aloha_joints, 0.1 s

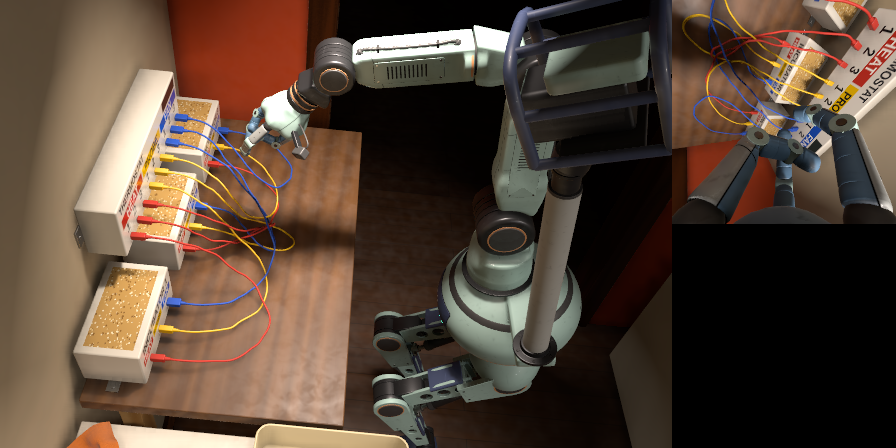R joints -1 -11 101 -4 44 6, 491 -5 282, 57 -3 -82, 82 -6 57, 31, tips 0 29 102, 18 10 146, -18 10 147. Torso joints 148. Base. Camera 345 938 1129, -2 -67 -74, -100 -5 7
[-0.012, -0.201, 1.768, -0.061, 0.764, 0.110, 0.22, 0.000, 0.029, 0.102, 0.018, 0.010, 0.146, -0.018, 0.010, 0.147, 0.148, 0.000, 0.000, 0.000]

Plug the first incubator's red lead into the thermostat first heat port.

done
